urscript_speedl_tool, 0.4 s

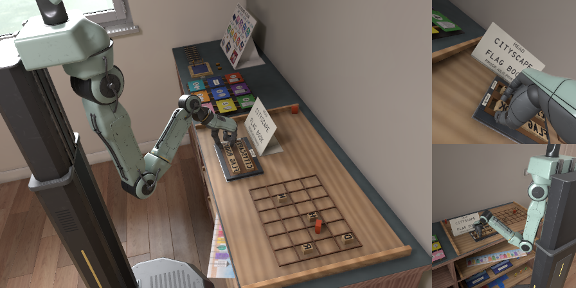R -60 918 1262, 0 100 0, 99 0 17, 16, tips 19 30 148, 21 75 150, 8 54 76, -13 52 67. Base. Camera 1802, -7 58 81, 99 12 0

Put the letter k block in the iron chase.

speedl(in_tool([0.000, 0.001, -0.029, 0.00, 0.00, 0.00]), a=5)
rq_move(172)
set_thumb([0.000, -0.025, 0.000])
set_index([-0.006, 0.055, -0.003])
set_middle([0.000, 0.002, 0.018])
set_ring([0.000, -0.004, 0.019])
set_base([0.000, 0.000, 0.000])
